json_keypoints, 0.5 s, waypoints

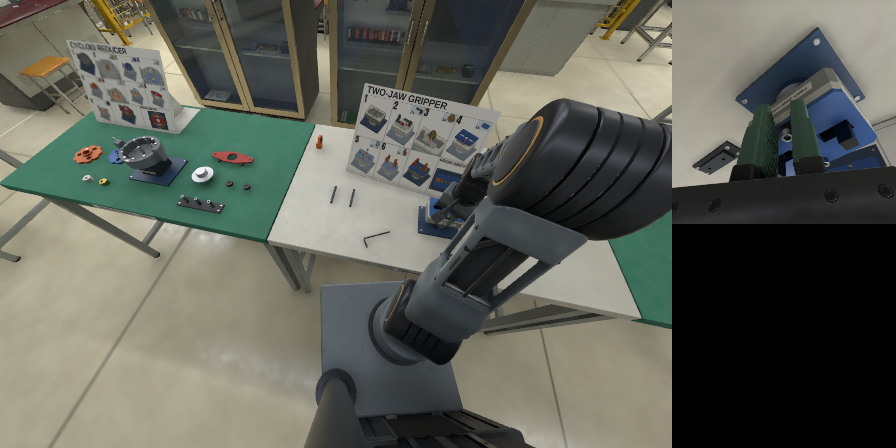R 347 -189 98, 1 0 -100, 72 69 0, 14. Base. Camera 8 163 661, 51 -3 -86, -5 -100 0
{"arm": {"points": [346.0, -189.0, 218.2, 334.6, -201.1, 98.2, 359.5, -177.3, 98.3]}, "base": [0.0, 0.0, 0.000]}

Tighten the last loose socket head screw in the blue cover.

{"arm": {"points": [342.2, -201.6, 218.3, 350.3, -218.7, 98.5, 337.4, -186.8, 98.1]}}
